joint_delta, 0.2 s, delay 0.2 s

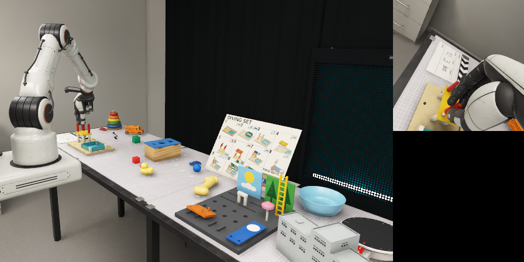R joints -46 35 89 30 34 -73, 482 560 158, 2 -2 -100, 17 98 -2, 3, tips 22 52 176, 34 75 178, 9 78 178, -14 59 83, -31 58 75. Torso joints 518. Base. Camera -280 -1204 587, 67 70 -25, 73 -68 3

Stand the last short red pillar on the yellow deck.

R502498504506498494497t500505499i499497500m500496499r500500500l501499501 B500500500
